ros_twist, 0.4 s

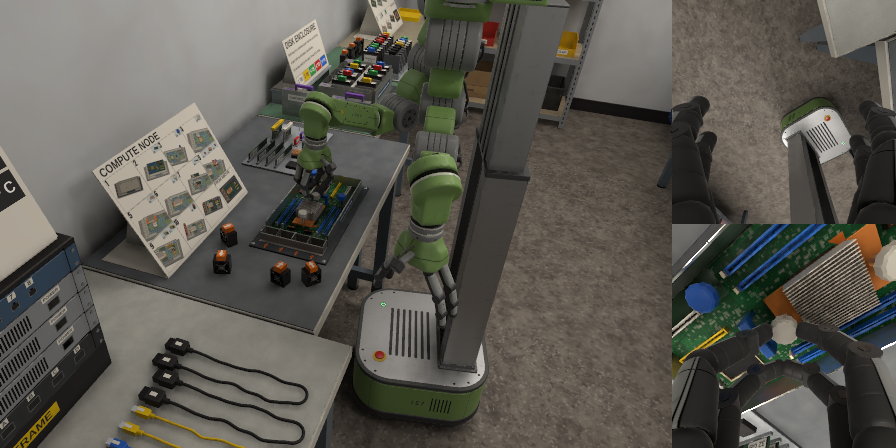R 391 95 68, 5 -6 -100, 71 70 -1, 18, tips 17 -16 146, 18 17 146, -18 4 141, -18 -5 142. L 115 607 179, 0 0 -100, 81 -58 0, 126, tips 18 74 147, 18 -74 147, -18 -74 147, -18 74 147. Base. Camera 197 1362 863, 8 -81 -58, -99 -13 4

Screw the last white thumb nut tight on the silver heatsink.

right_twist: {linear: {x: -0.003, y: -0.003, z: 0.000}, angular: {x: 0.00, y: -0.02, z: -0.39}}
right_gripper: {position: 0.002}
right_thumb: {thumb_x: 0.000, thumb_y: 0.000, thumb_z: 0.000}
right_index: {index_x: 0.000, index_y: 0.000, index_z: 0.000}
right_middle: {middle_x: 0.000, middle_y: 0.000, middle_z: 0.000}
right_ring: {ring_x: 0.000, ring_y: 0.000, ring_z: 0.000}
left_twist: {linear: {x: 0.000, y: 0.000, z: 0.000}, angular: {x: 0.00, y: 0.00, z: 0.00}}
left_gripper: {position: 0.126}
left_thumb: {thumb_x: 0.000, thumb_y: 0.000, thumb_z: 0.000}
left_index: {index_x: 0.000, index_y: 0.000, index_z: 0.000}
left_middle: {middle_x: 0.000, middle_y: 0.000, middle_z: 0.000}
left_ring: {ring_x: 0.000, ring_y: 0.000, ring_z: 0.000}
cmd_vel: {linear: {x: 0.000, y: 0.000}, angular: {z: 0.000}}
